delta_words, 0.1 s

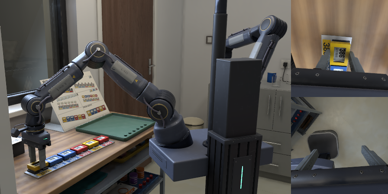R 433 300 1625, 0 100 0, 94 0 34, 110. L -402 485 1034, 0 100 0, -83 0 56, 45. Base. Camera 523, 0 22 98, 100 0 0

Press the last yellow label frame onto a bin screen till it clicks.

R right 0 tipaway 0 L down 4 close 11 B500500500
